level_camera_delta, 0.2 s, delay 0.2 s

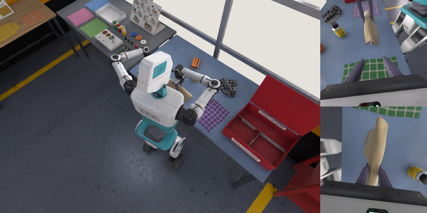R 54 1423 973, 0 100 1, 71 0 71, 31. L -115 1421 1139, 47 74 -47, -71 0 -70, 70. Base. Camera 1489, -7 87 48, 100 8 0

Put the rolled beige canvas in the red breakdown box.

R537436479503501501491 L500500500
